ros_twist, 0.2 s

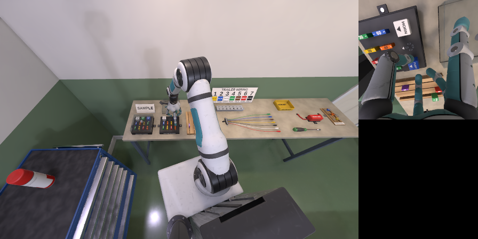R 610 -1 936, 0 0 -100, 11 -99 0, 41, tips 0 -29 145, 102 -33 138, 16 24 146, -16 24 146, -103 -34 137. Base. Camera 12 163 1723, 55 -19 -81, -33 -94 0

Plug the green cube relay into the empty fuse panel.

twist: {linear: {x: -0.035, y: -0.215, z: 0.002}, angular: {x: 0.01, y: 0.00, z: 1.14}}
gripper: {position: 0.043}
thumb: {thumb_x: 0.000, thumb_y: 0.000, thumb_z: 0.000}
index: {index_x: 0.031, index_y: -0.015, index_z: -0.027}
middle: {middle_x: 0.000, middle_y: 0.000, middle_z: 0.000}
ring: {ring_x: 0.000, ring_y: 0.000, ring_z: 0.000}
little: {little_x: -0.022, little_y: -0.010, little_z: -0.015}
cmd_vel: {linear: {x: 0.000, y: 0.000}, angular: {z: 0.00}}
